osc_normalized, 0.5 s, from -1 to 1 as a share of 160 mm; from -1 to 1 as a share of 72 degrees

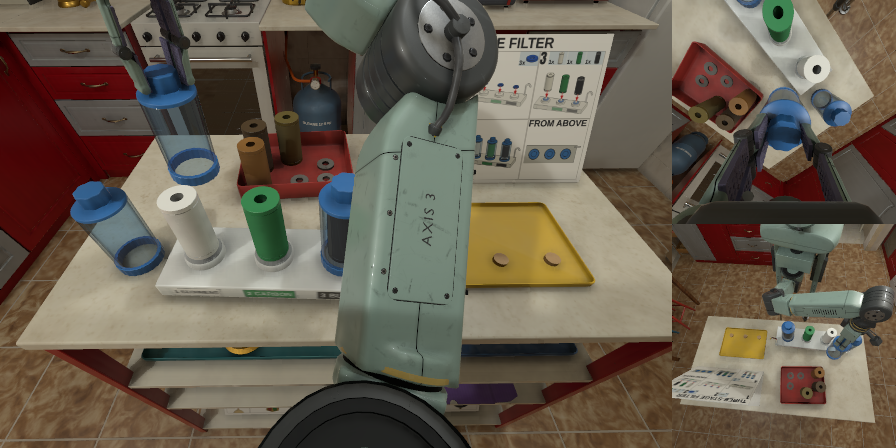R 589 332 306, 3 9 -100, -87 49 1, 40. Base. Head 13 48. Camera 233 17 473, 65 15 -74, 22 -98 0

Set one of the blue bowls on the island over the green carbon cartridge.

[-0.218, -0.547, 0.337, 0.110, -0.056, 0.206, 0.51, 0.000, 0.000, 0.000, 0.000, 0.000]
